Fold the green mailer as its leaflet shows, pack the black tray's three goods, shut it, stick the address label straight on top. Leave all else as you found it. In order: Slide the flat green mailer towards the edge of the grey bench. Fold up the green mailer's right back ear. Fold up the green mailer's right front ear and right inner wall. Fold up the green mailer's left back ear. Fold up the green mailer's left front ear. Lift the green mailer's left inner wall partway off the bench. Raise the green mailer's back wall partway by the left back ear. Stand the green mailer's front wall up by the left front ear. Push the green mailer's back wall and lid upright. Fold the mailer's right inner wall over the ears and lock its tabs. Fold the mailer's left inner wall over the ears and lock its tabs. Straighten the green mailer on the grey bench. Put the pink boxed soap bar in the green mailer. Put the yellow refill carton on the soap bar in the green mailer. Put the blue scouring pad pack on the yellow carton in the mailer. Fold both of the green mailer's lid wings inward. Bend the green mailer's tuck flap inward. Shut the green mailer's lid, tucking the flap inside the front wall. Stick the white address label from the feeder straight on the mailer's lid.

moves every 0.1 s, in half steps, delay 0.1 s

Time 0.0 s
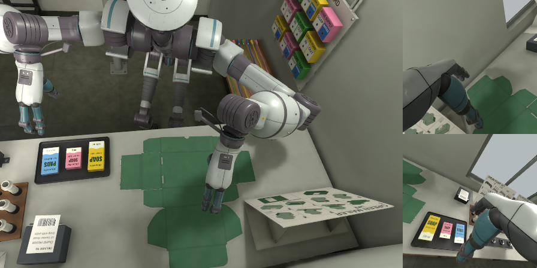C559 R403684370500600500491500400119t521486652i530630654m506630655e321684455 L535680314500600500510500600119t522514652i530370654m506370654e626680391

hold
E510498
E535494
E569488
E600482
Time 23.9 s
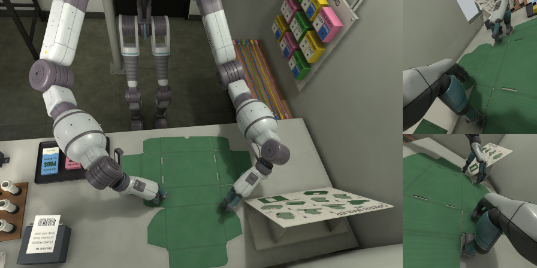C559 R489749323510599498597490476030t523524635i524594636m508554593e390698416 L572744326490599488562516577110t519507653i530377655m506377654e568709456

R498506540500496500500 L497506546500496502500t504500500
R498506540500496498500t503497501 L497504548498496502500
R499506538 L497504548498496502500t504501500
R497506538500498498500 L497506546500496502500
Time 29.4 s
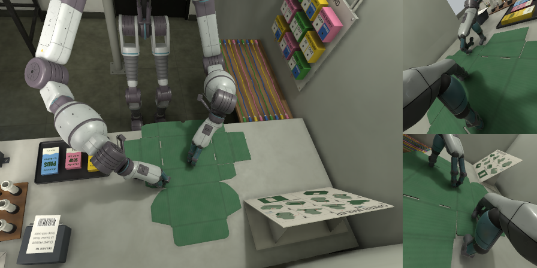C559 R490749337510599498598490482033t524521636i524594636m508554593e383703421 L536746377500600497543503590119t521514651i530371654m506370654e557740501

Lt504498500m501501502
Rt501502499 Lt504497501
Lt504494502
Rt501503499 Lt505493502m500502501
Rt501503499 L500530500t504494502
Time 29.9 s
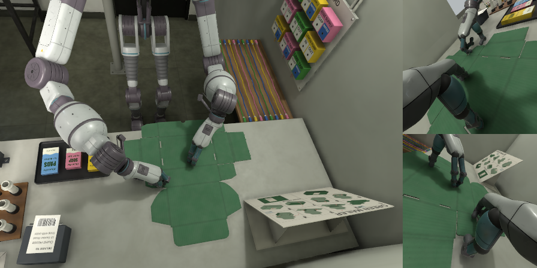C559 R490749337510599498598490483032t524521636i524594636m508554593e383703421 L536746377500600497543503590119t521514651i530371654m506369655e557740502

Lt504495501
Rt501503498
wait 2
R509504498t502503499 Lm500503501
R509496498 Lm500504501
R511490498t501504498
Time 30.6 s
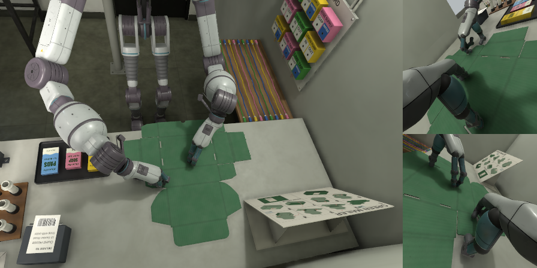C559 R490749337510599498598490483032t524522635i524594636m508554593e383703421 L536746377500600497543502590119t522513651i530371654m506368654e557740501

R511486498t501504498 Lm500504502
R512486500
R514486501 Lm500504502
R514484501t502504498 Lm500505502
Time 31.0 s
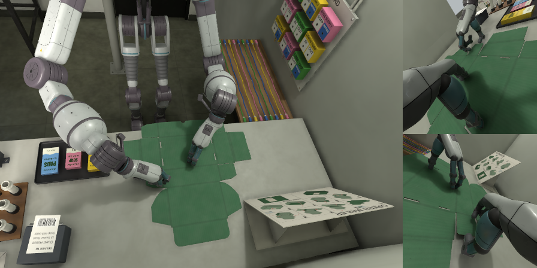C559 R490746337510599498598490483031t523522635i524594636m508554593e382702421 L536746377500600497543502590119t522513651i530371654m506369654e557740501

R516484501
R518484499
R520482500
R524482501 Lm501505502
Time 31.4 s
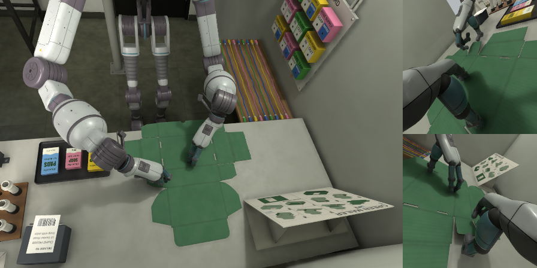C559 R491741337510599498598490483031t524523635i524594636m508554593e383701420 L536746377500600497543502590119t522513651i530371654m505369654e557740501

R528482503
R532482504 Lm501506502
R540482504
R546486505t502502500
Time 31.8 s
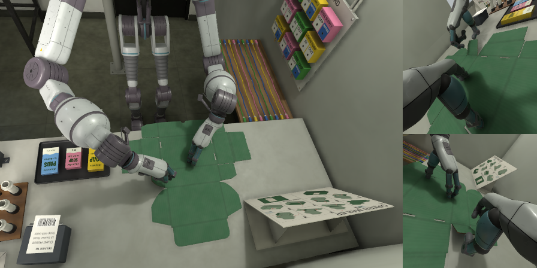C559 R496735338510599499598490483029t524524633i524594636m508554593e384699418 L536746377500600497543503590119t522513651i530371654m505369654e557740501

R554500506t501501501e526498491
R556516507 Lt503496501m501507502
R556530506t500499503
R554540506t499497505
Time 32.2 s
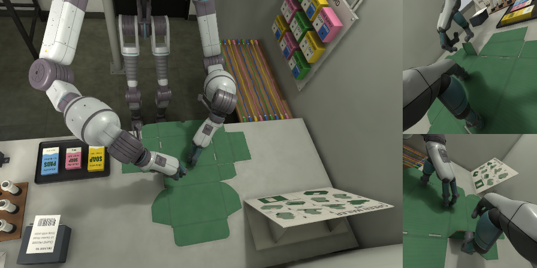C559 R506732340510599499598490482025t526529630i524594636m508554593e390697415 L536746377500600497543502590119t522513651i530371654m506368654e557740501

R550550503t498493507 Lm501508502
R548538503t498495503
R542532504t499496502
R536538505t499498500
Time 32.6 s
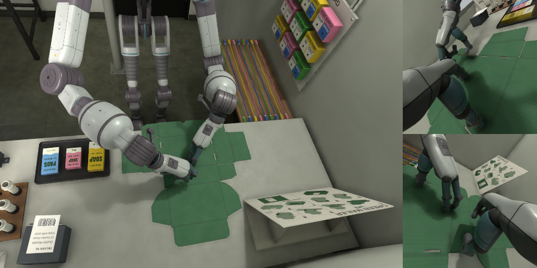C559 R516740341510599499598490482032t524522637i524594636m508554593e399700415 L536746377500600497543503590119t522514651i530371654m506369654e557740501

R526540501 Lm501508502
R516536499 Lt502496500
R506524499t500501499
R498506498 Lm500508502
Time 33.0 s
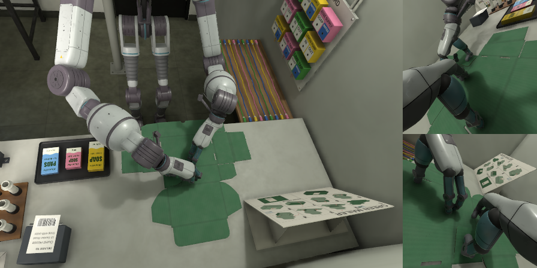C559 R521746342510599499598490482032t523521636i524594636m508554593e404703417 L536746377500600497543503590119t522513651i530371654m506369654e557740501

R481478494 Lt504495501
R459446488t501501500 Lt503495501m500509502
R442440485
R437452486
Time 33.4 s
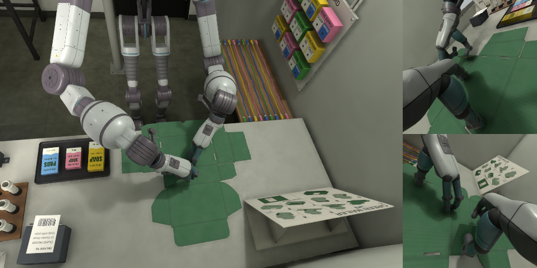C559 R515739341511599498598489482031t524522635i524594636m508554593e399701416 L536746377500600497543503590119t523514650i530371654m506369654e557740501

R445448488e453474491
R454438497 Lm501509503
R447460531
R440494568
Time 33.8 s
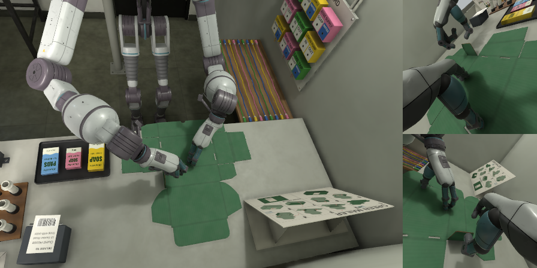C559 R503726341511599498598489482031t524523635i524594636m508554593e389696415 L536746377500600497543503590119t523514650i530371654m506370655e557740501

R439516586
R444524589 Lm500509502
R453534589
R457540589
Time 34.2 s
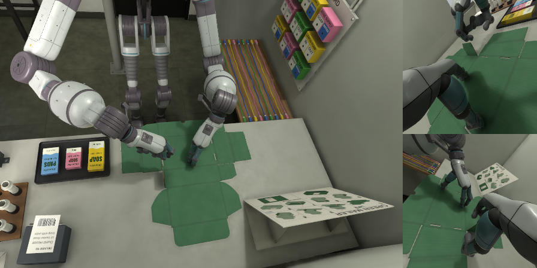C559 R490729360511599497598489482031t524523635i524594636m508554593e371701424 L536746377500600497543503590119t522514650i530371654m506369655e557740501

R458542592
R456542591
R459542590 Lm500509501
R462544580
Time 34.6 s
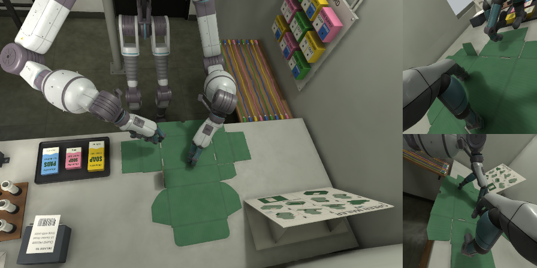C559 R481737380511599497598489482031t524523635i524594636m508554593e355705438 L536746377499600497543503590119t522514650i530371654m506370655e557740501

R481548547e467504534
R499552514
R507548497
R505538497
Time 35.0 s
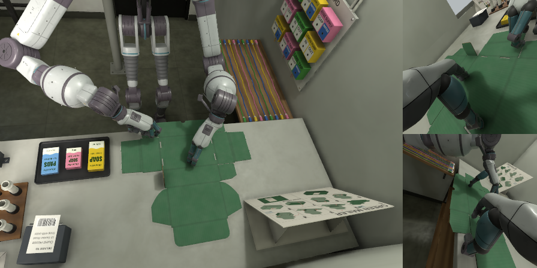C559 R477747389511599498598489482031t524523635i524594636m508554593e347706446 L536746377500600497543503590119t522514650i530371654m505369654e557740501

R502522498 Lm501509502
hold
Rt500499500
R503508496
Lm501510503
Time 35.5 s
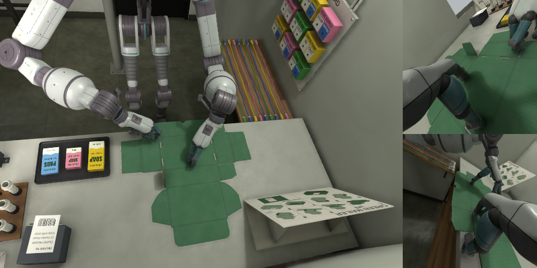C559 R478750389510599498598490482030t524523634i524594636m508554593e348708447 L536746377500600497543503590119t522514650i530371654m506369654e557740501

hold
Rt500499501
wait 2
Rt501499502
R505506497
R511506496 L500528502
R517506497500498500500 L500526500
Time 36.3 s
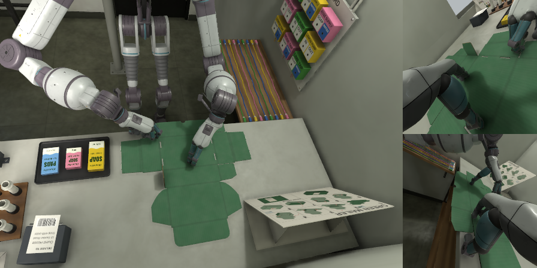C559 R478749389510599498598490482031t524522635i524594636m508554593e349708447 L536746377500600497543503590119t522514650i530371654m506369655e557740501

R519506497 Lm501510502
R516502499
R513496498
R511492498t501502499
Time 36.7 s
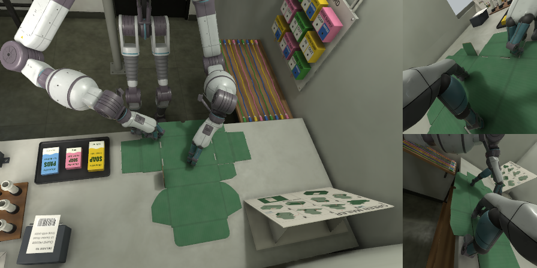C559 R481749389509600498598490483033t523520637i524594636m508554593e351708446 L536746377500600497543503590119t522514650i530371654m506370655e557740501

R511488498
R510484500t501504498 Lm500509501
R512484500t501505497
R513484498
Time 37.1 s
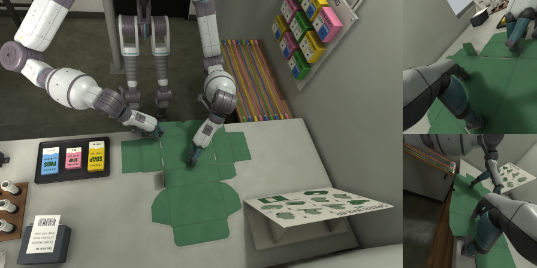C559 R481746390510600498598490483034t523520637i524594636m508554593e351708445 L536746377500600497543503590119t522514650i530371654m506370654e557740501

R514484499 L500526502m501508502
R511482498t499500500 Lm501508502
R510480500 Lm500507502
R513480498t500499501
